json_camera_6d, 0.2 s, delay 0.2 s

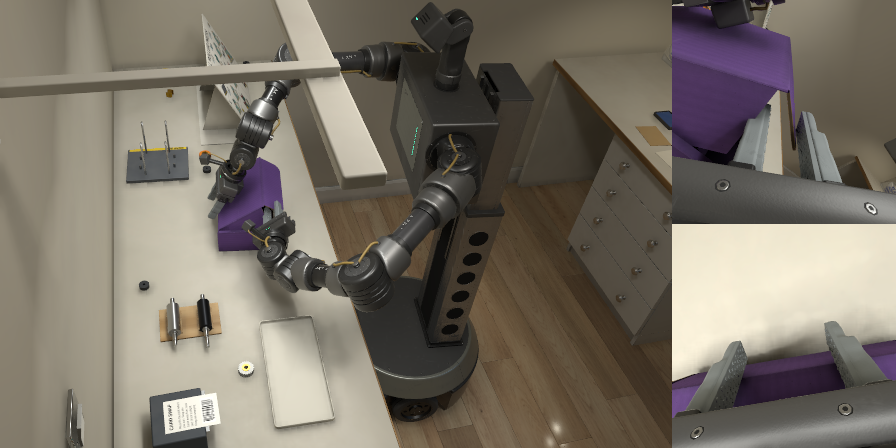R -357 -54 1870, -52 66 54, -15 -69 71, 70. L -174 -41 1780, -10 -64 76, 82 -49 -30, 25. Base. Camera 1341, 7 -72 -69
{"right": {"position": [-0.357, -0.054, 1.870], "rotation": [-0.841, -0.290, -0.457, -0.148, -0.689, 0.710], "gripper": 0.070}, "left": {"position": [-0.174, -0.041, 1.780], "rotation": [-0.565, -0.591, -0.576, 0.819, -0.487, -0.304], "gripper": 0.025}, "base": [0.000, 0.000, 0.000]}

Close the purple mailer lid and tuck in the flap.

{"right": {"position": [-0.356, -0.053, 1.870], "rotation": [-0.839, -0.291, -0.459, -0.149, -0.689, 0.709], "gripper": 0.070}, "left": {"position": [-0.163, -0.052, 1.771], "rotation": [-0.759, -0.443, -0.477, 0.645, -0.608, -0.462], "gripper": 0.032}, "base": [0.000, 0.000, 0.000]}
